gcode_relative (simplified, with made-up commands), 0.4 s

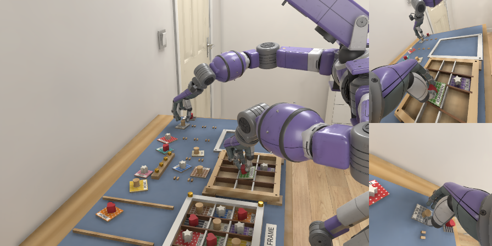R 692 -173 46, 0 0 -100, 96 -27 0, 29, tips 15 25 124, 24 69 125, 6 69 125, -10 40 66. L 384 207 59, -14 -13 -98, -71 70 0, 10, tips 15 -34 124, 24 -59 126, 6 -58 125, -10 -43 55. Base. Camera 289 1052 531, 29 -89 -37, -96 -29 -5

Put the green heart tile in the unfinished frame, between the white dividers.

T1 G91 G1 X0.1 Y-0.2 Z-6.0
T2 G91 G1 X0.3 Y1.5 Z-5.5 A3.0 B-3.8 C-0.2 S0.0
